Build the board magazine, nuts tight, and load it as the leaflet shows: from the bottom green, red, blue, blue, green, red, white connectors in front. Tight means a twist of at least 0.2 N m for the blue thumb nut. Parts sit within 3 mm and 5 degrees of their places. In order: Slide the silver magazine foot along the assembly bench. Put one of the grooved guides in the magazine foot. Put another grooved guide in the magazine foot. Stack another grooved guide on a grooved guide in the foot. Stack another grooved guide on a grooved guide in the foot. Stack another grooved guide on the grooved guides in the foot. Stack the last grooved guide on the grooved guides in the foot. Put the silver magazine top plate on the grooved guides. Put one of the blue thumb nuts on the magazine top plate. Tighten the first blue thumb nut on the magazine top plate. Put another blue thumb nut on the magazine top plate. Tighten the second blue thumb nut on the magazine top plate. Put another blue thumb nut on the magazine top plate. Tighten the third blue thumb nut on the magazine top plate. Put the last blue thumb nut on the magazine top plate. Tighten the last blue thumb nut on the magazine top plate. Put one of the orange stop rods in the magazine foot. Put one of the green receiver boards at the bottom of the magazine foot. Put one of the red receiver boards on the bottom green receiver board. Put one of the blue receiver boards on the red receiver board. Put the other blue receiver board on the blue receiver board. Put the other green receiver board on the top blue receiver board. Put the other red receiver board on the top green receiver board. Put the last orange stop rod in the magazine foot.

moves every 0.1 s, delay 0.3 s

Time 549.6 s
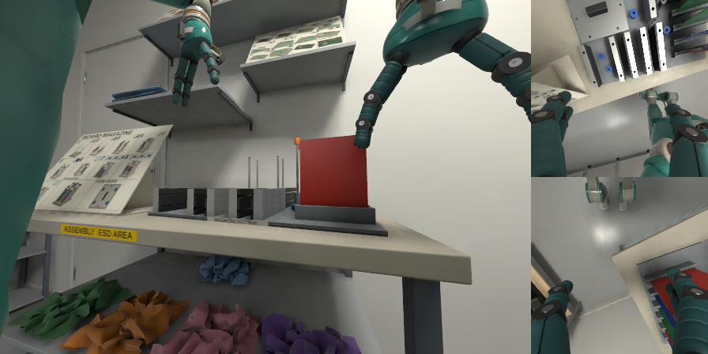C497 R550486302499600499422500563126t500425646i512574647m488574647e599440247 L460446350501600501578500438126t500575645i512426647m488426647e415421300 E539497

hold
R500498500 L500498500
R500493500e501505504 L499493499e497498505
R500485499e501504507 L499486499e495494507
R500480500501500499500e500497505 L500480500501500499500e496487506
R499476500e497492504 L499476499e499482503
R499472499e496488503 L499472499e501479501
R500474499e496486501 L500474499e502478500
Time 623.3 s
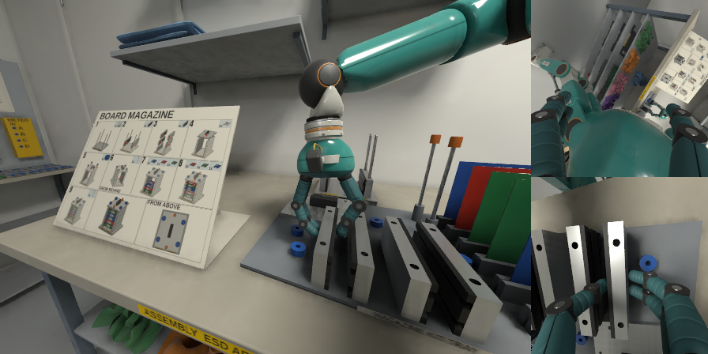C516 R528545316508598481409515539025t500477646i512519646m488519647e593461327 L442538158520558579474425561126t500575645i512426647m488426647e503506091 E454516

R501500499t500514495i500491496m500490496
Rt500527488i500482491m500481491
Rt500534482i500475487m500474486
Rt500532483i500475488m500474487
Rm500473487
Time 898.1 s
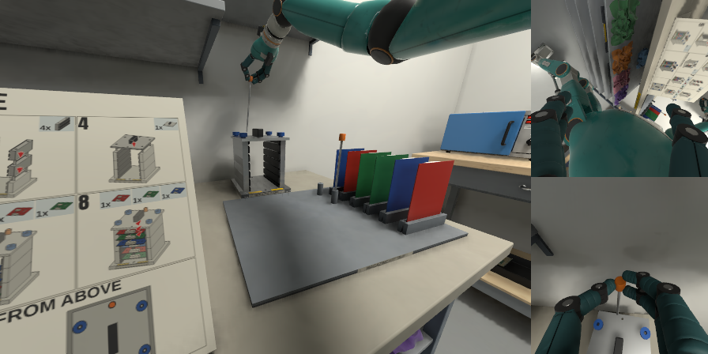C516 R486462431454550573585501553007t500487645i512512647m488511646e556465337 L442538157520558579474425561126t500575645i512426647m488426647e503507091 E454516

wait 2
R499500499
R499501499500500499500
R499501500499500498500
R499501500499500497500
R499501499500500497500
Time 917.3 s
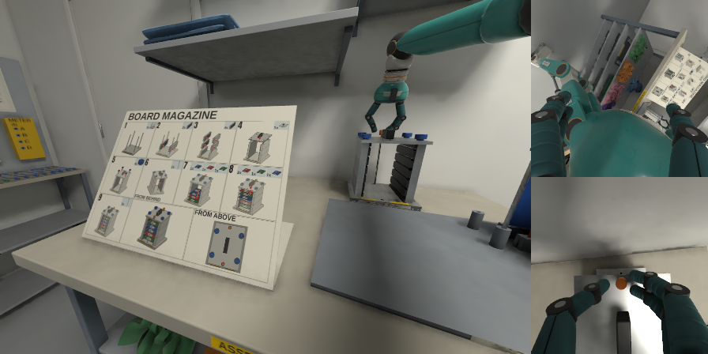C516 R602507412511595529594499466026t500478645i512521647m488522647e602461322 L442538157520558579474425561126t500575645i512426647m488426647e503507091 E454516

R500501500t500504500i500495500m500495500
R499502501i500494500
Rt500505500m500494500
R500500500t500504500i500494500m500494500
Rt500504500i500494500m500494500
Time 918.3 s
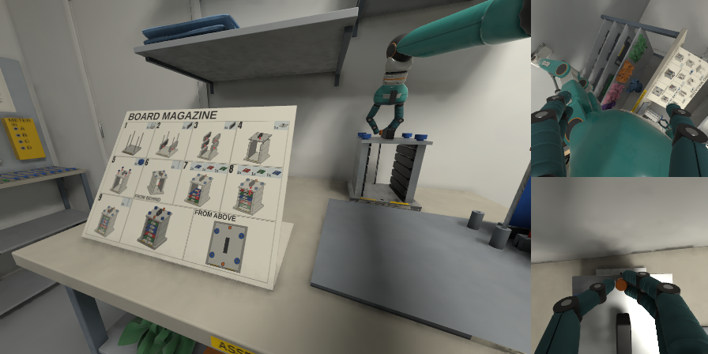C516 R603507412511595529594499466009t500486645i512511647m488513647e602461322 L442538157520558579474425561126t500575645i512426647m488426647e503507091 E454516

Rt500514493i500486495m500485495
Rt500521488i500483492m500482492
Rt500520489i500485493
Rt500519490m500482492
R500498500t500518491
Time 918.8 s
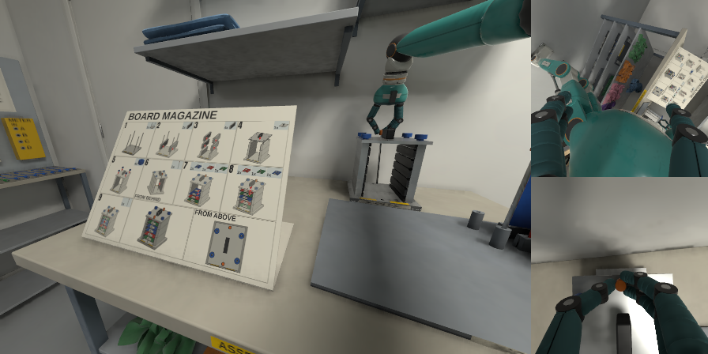C516 R603507412511595528594499466004t500488645i512508646m488512647e602461322 L442538157520558579474425561126t500575645i512426647m488426647e503507091 E454516

R500497500
R499497501
R499498501
hold
hold
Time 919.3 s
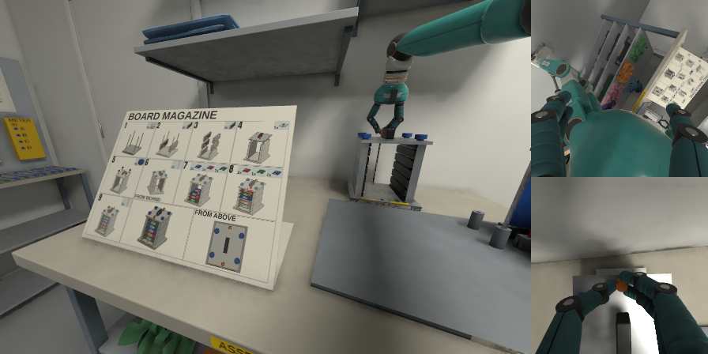C516 R603507412511595528594499466003t500489644i512508646m488512647e602461322 L442538157520558579474425561126t500575645i512426647m488426647e503507091 E454516

hold
R500500500
hold
R500502500
R500503501
R500504501
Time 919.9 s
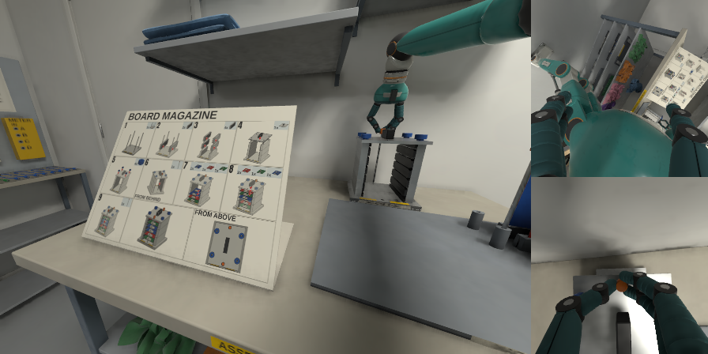C516 R603507412511595528594499466003t500489644i512508646m488512647e602461322 L442538157520558579474425561126t500575645i512426647m488426647e503507091 E454516

R500504500
R500503500
R499503501
hold
R500500500
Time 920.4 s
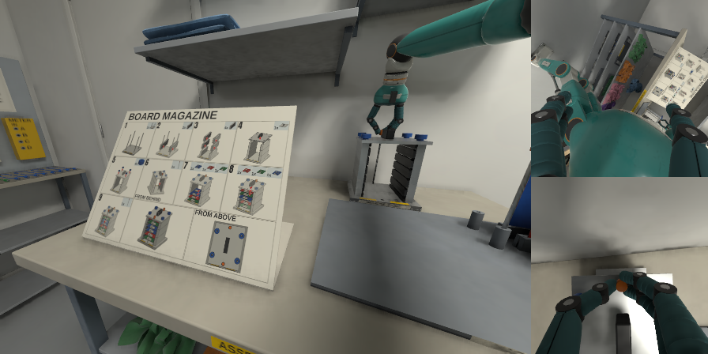C516 R603508412511595529594499466003t500489644i512508646m488512646e603461321 L442539158520558579474425561126t500575645i512426647m488426647e503507091 E454516

hold
R500501501
hold
hold
hold
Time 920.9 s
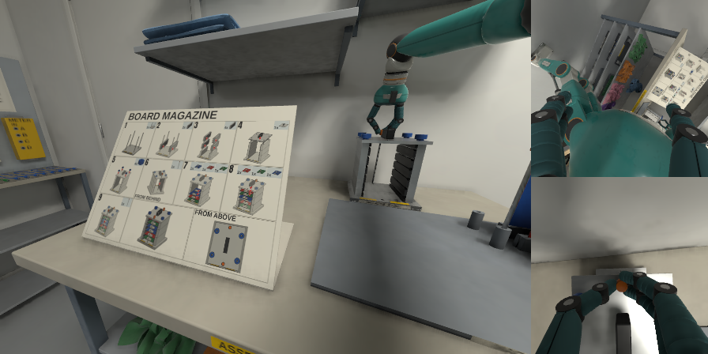C516 R603508412511595529594499466003t500489644i512507646m488512647e602461322 L442538158520558579474425561126t500575645i512426647m488426647e503507091 E454516

R500499501499500501500
R500499502498500501500
R500499502497500500500
R500499501497500500500
hold
hold
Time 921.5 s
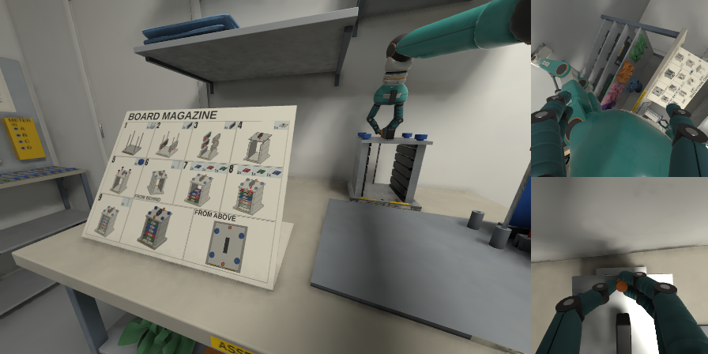C516 R603507412511596526594499466003t500489644i512507646m488512647e600463324 L442538157520558579474425561126t500575645i512426647m488426647e503507091 E454516

hold
hold
R500501500
R500502500
hold
R500502501
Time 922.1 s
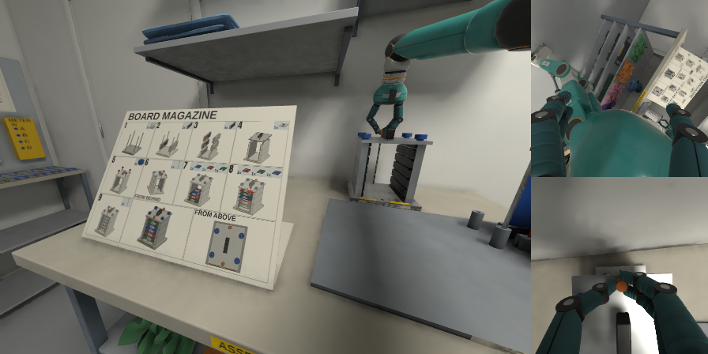C516 R603507412511596524594498466003t500489644i512507646m488512647e599464325 L442538157520558579474425561126t500575645i512426647m488426647e503507091 E454516

R500502501
R500502500
hold
hold
hold
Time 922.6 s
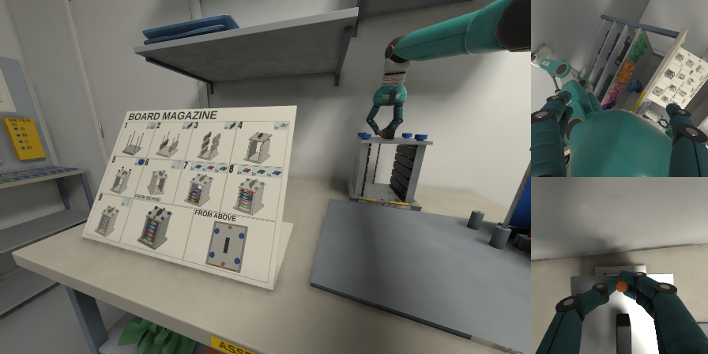C516 R603508412511596524594498466003t500489644i512507646m488512647e599464325 L442538157520558579474425561126t500575645i512426647m488426647e503507091 E454516

R500501501i500487494m500481491
R500502501
R500503501
R500504501
hold
R500500501
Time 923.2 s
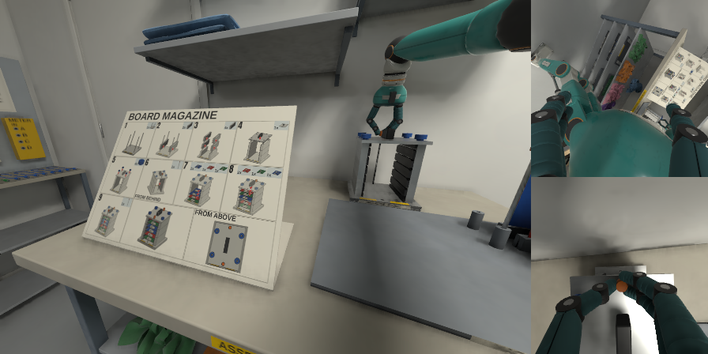C516 R603508412511596524594498466003t500489644i512507646m488511646e599465325 L442539158520558579474425561126t500575645i512426647m488426647e503507091 E454516

Rm500482492
hold
hold
hold
hold
Rt500513494i500491496m500487494
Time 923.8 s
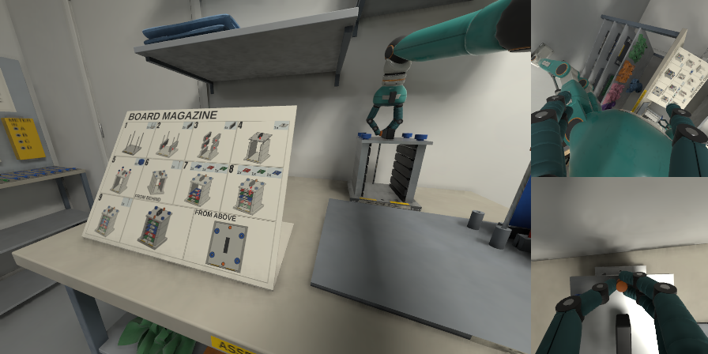C516 R603508412511596524594498466003t500489644i512507646m488511646e599465325 L442538158520558579474425561126t500575645i512426647m488426647e503507091 E454516

Rt500504499i500497499m500496499
R500500500501500500500t500499500i500501500m500501500
Rt500498500i500502500m500502500
Rt500497500i500503500m500503500
Rt500496500i500506500m500504500
Rt500490500i500513500m500509500
Rt500492501i500513500m500509500
Ri500508501m500509500
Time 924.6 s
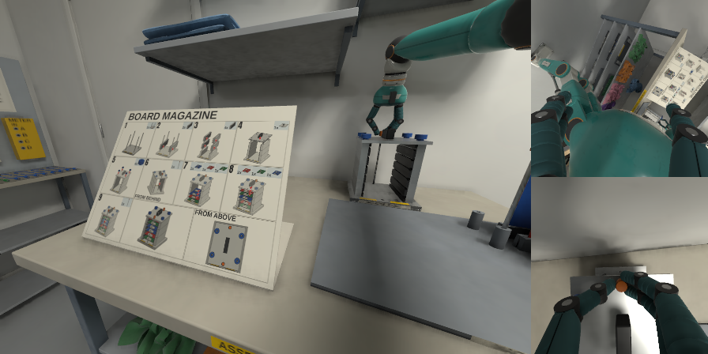C516 R603508412511596525594499466009t500486645i512510646m488514647e600464324 L442538157520558579474425561126t500575645i512426647m488426647e503507091 E454516

Ri500503500m500506500
Rm500504500
hold
Rm500501500
Rm500499500
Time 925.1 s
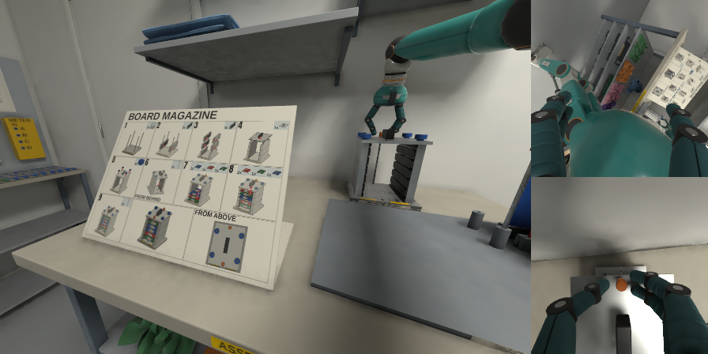C516 R603508412511596525594499466029t500477646i512522647m488525646e600464324 L442538157520558579474425561126t500575645i512426647m488426647e503507091 E454516

hold
Rm500498500
Rm500497500
hold
Rm500497501
R499497500t500503500i500497501m500496501
R499485500t500505499i500498500m500498500
R499474498500498500500t500512496i500492498m500493497
R496469491498490500500t500501500i500499500m500499500
R492470484497482500500t500498501
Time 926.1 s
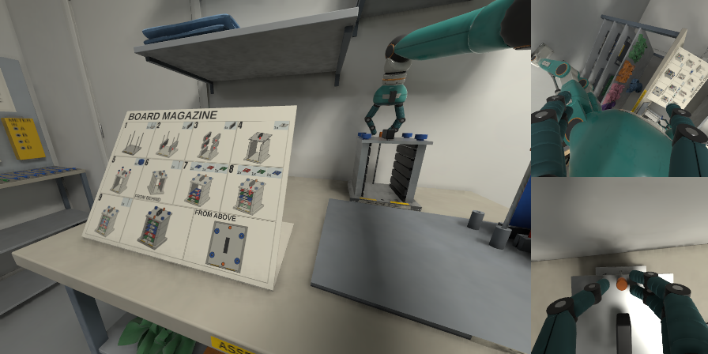C516 R602505412511596525594499466024t500479646i512520647m488520647e599463324 L442538157520558579474425561126t500575645i512426647m488426647e503507091 E454516

R488479477496474501500m500502501
R486489472495468500500
R485495470495466500500
R485498470495466500500
R487500471495466499500
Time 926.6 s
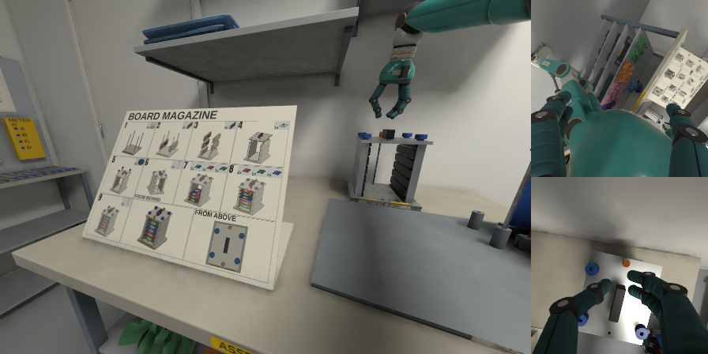C516 R597493403501598522600498504021t500481646i512519647m488519647e604453318 L442538157520558579474425561126t500575645i512426647m488426647e503507091 E454516

R489502471495466498500
R492504471495466498500
R493506470496466497500
R493509468497465496500
R494511467497466496500
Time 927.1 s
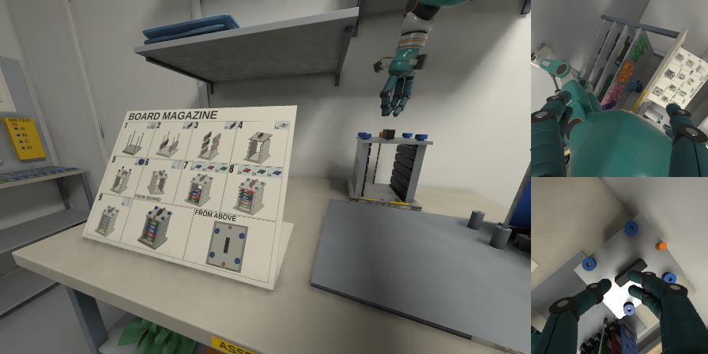C516 R591493386494599510577498564022t500480646i512519647m488519646e606437306 L442538157520558579474425561126t500575645i512426647m488426647e503507091 E454516

R495512465497469496500
R495512464498473496500
R496510468499483498500
R497508476499493499500
R498504488
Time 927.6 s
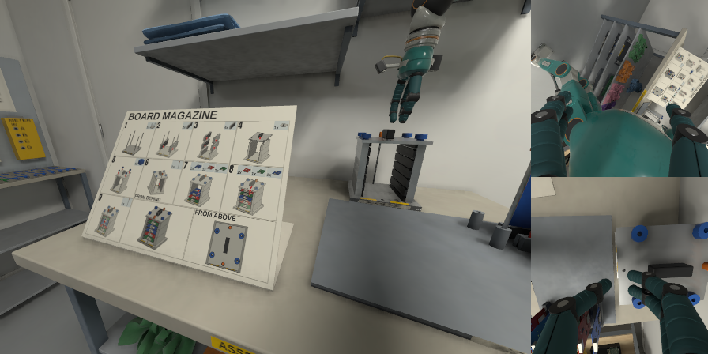C516 R587499365498600503523497597022t500480646i512519647m488519646e610428294 L442538157520558579474425561126t500575645i512426647m488426647e503507091 E454516

hold
hold
hold
B500501499
B499504494
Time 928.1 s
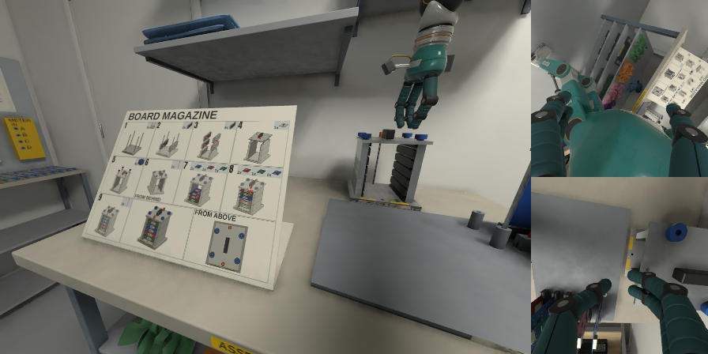C516 R587501361499600502520498598022t500480646i512519647m488519646e611426289 L442538157520558579474425561126t500575645i512426647m488426647e503507091 E454516

B497509484
B495516473
B494522463
R499499498 B493528455
B492531450
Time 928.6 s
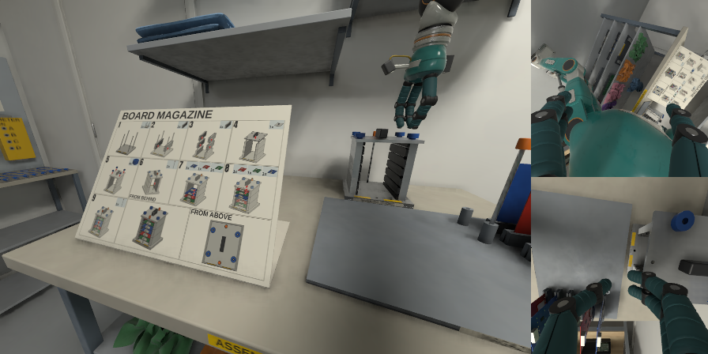C516 R587501361498600502520498598022t500480646i512519647m488519646e610426289 L442538157520558579475425562126t500575645i512426647m488426647e502507090 E454516

B492534446
B492535443
B492534444
B492532447
B493529452
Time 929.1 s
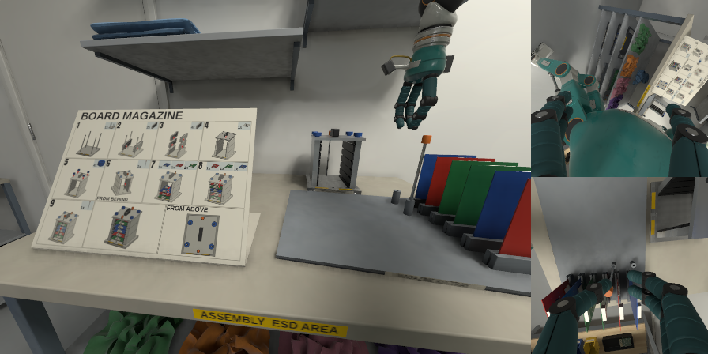C516 R587501361498600502520498598022t500480646i512519647m488519646e610426290 L442538158520558579474425561126t500575645i512426647m488426647e502507091 E454516

B494525458
B495520465
B496515475
B497509486
hold
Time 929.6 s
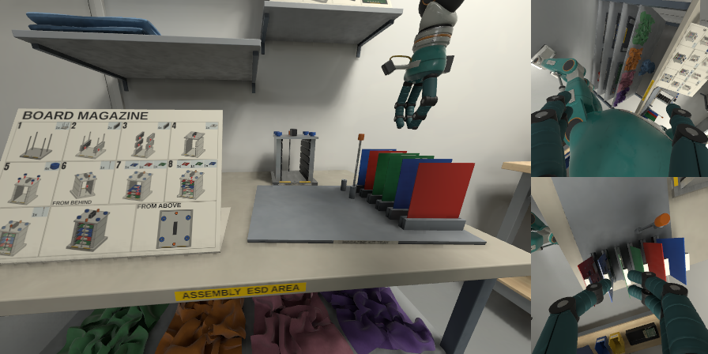C516 R587501361498600502520498598022t500480646i512519647m488519646e611426290 L442539158520558579474425561126t500575645i512426647m488426647e503507091 E454516

hold
hold
hold
hold
hold
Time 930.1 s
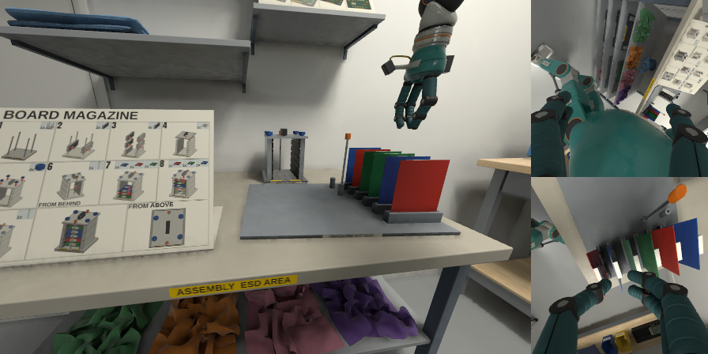C516 R587501361499600502520498598022t500480646i512519647m488519646e610426289 L442538157520558579474425562126t500575645i512426647m488426647e503507091 E454516

hold
hold
R501504511499495500500
R502508521498489499500
R502514525496484499500
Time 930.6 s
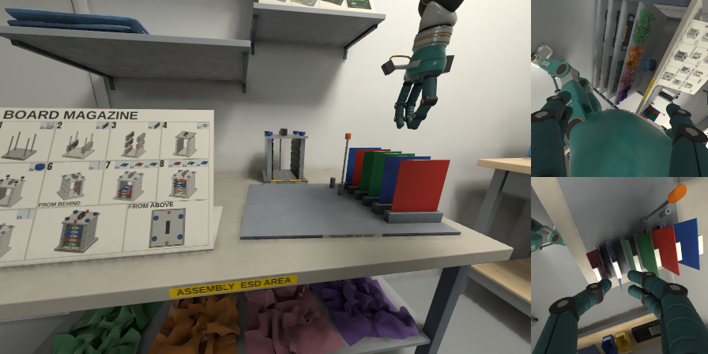C516 R587501361499600502520498598022t500480646i512519647m488519646e610426290 L442538157520558579474425561126t500575645i512426647m488426647e503507091 E454516

R502517523496483499500
R502519514498488499500
R500517504500495499500
R500510499
R500504499
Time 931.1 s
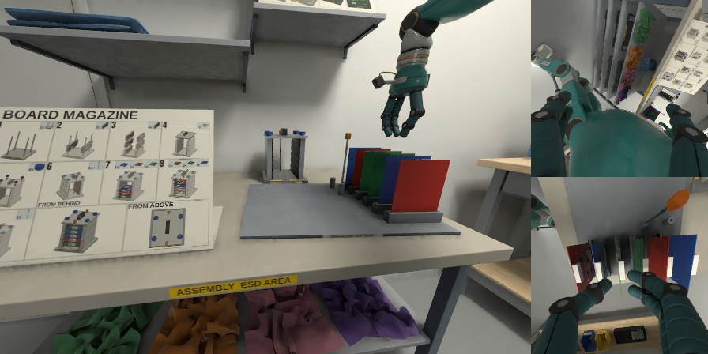C516 R588509371500600496496504600022t500480646i512519647m488519646e609436303 L442538157520558579474425561126t500575645i512426647m488426647e503507091 E454516

hold
hold
R500510500
R500519499500500501500
R500522499
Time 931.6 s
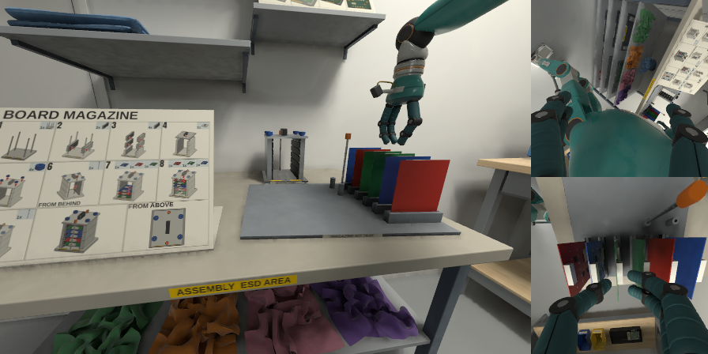C516 R588512371501600497495503600022t500480646i512519647m488519646e610437303 L442538157520558579474425561126t500575645i512426647m488426647e503507091 E454516

R500519500
R500512500
hold
hold
hold
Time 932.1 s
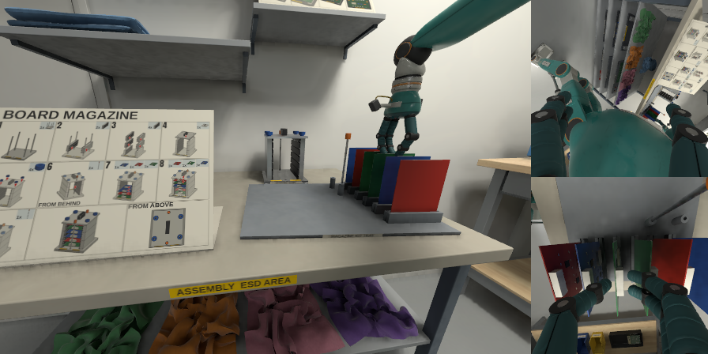C516 R588521371500600496495504600022t500480646i512519647m488519646e609439305 L442538157520558579474425561126t500575645i512426647m488426647e503507091 E454516

R499500500t500505500i500495500m500496500
R499501500m500495500
R500501500t500506500i500494500
Rt500505500i500494500m500495500
Rt500505500i500494500m500495500
Rt500501500i500499500m500495500
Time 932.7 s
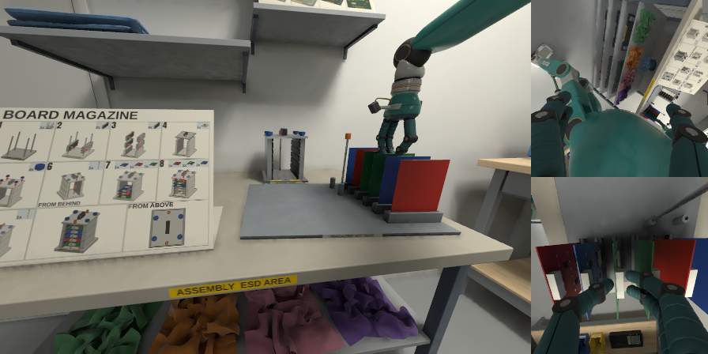C516 R588521371500600497495503600012t500486646i512514647m488515646e609439305 L442538157520558579474425561126t500575645i512426647m488426647e503507091 E454516

Rt500502499i500498499m500499500
Rt500515493i500488495m500491496
Rt500527485i500479490m500482491
Rt500534478i500472485m500474486
R500498500
R500486500
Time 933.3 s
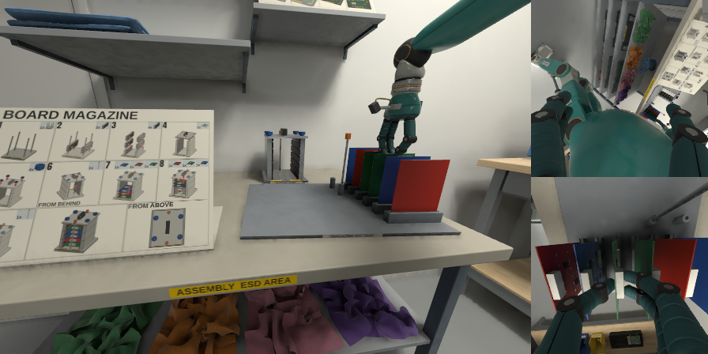C516 R588521371500600497495503600006t500489645i512512647m488512646e609439305 L442538157520558579474425561126t500575645i512426647m488426647e503507091 E454516

R500472500
R500461500
R497459500
R482473501
R466492502
R455508504
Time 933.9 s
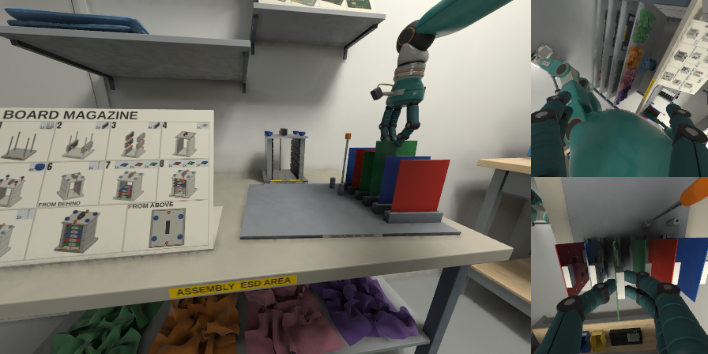C516 R587506371500600497495503600005t500489645i512512647m488512646e610436302 L442538158520558579474425561126t500575645i512426647m488426647e503507091 E454516

R450516504
R450519503501500500500
R452518503504500500500
R460515502511500501500
R469512501516500501500
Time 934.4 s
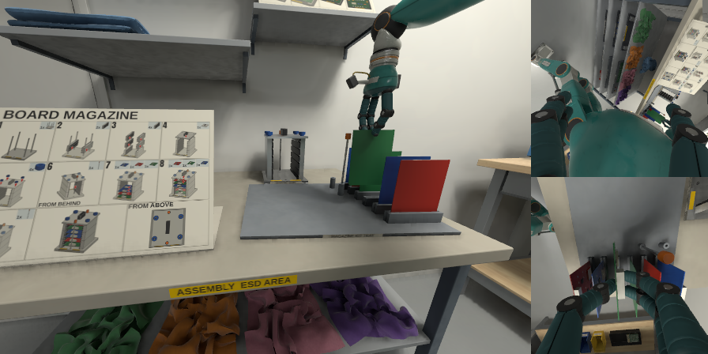C516 R566508372500600497495503600005t500489645i512512647m488512646e606446312 L442538157520558579474425561126t500575645i512426647m488426647e503507091 E454516

R475510499519500501500
R478510500519500501500
R481511500519500501500
R483512501519500501500t500531481i500472485m500474486
R485512501518499501500
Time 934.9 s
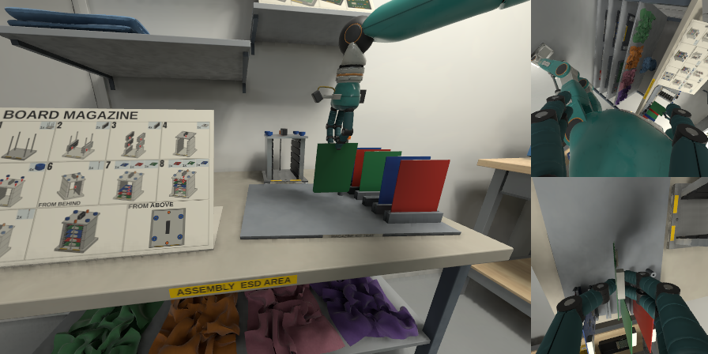C516 R547516373499598522495478597005t500489644i512512647m488512646e606448314 L442538158520558579474425561126t500575645i512426647m488426647e503507091 E454516

R485512501518499502500
R487513501519500502500
R488514502519500501500
R488515503519500501500
R488515503519500501500
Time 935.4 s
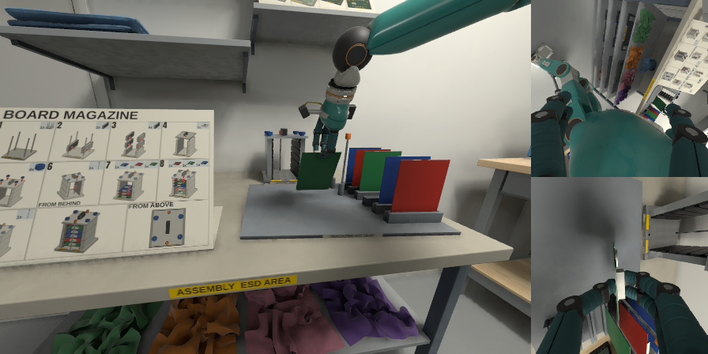C516 R538523374496584555495445584005t500489645i512512647m488512646e605450315 L442538157520558579474425561126t500575645i512426647m488426647e503507091 E454516

R489516503520500501500
R490517504520500501500
R490518505520499501500
R490519505519500501500
R490521506520500501500
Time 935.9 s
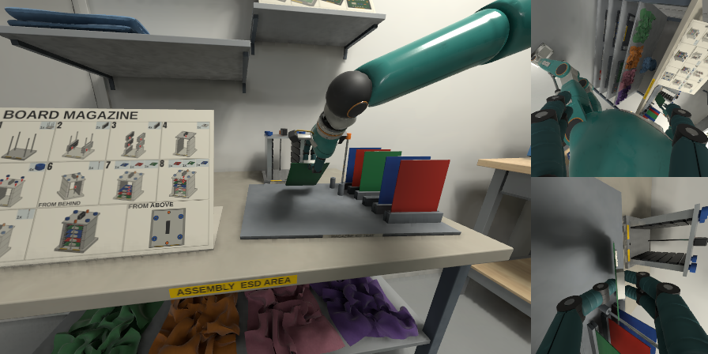C516 R532531376495559581496419559005t500489645i512512647m488512646e603469323 L442538157520558579474425561126t500575645i512426647m488426647e503507091 E454516

R489522506520500501500e487549503
R489521507519500501500
R489519508517499501500
R493515511513499500500
R496507514508500500500
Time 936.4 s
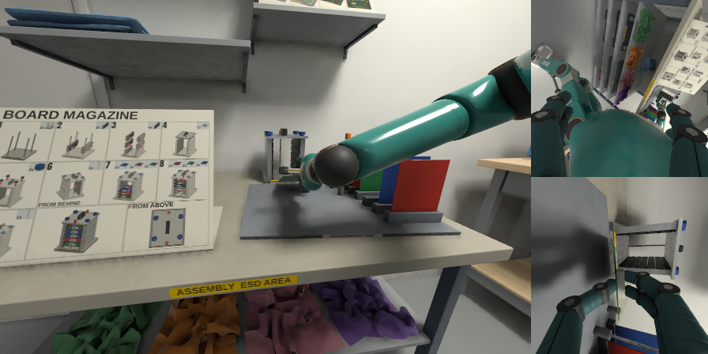C516 R526542380494527596499404527005t500489644i512512647m488512646e596496325 L442538157520558579474425561126t500575645i512426647m488426647e503507091 E454516

R498502510504500500500
hold
hold
R500499500
hold
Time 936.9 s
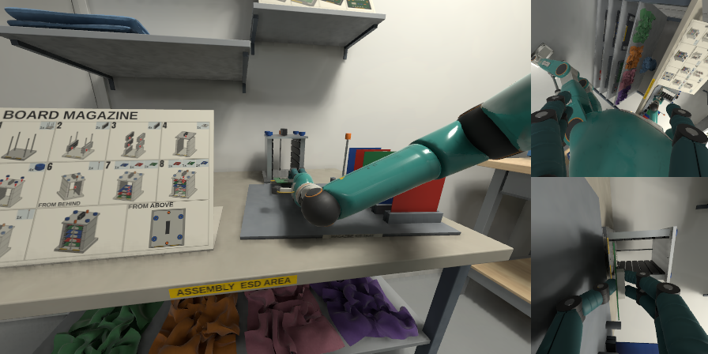C516 R523547385493510599499400510005t500489644i512512647m488512646e593504324 L442539157520558579474425561126t500575645i512426647m488426647e503507091 E454516

hold
R500500501
R500500504
R499500505
R499500505
R500500505499500500500
R500500505
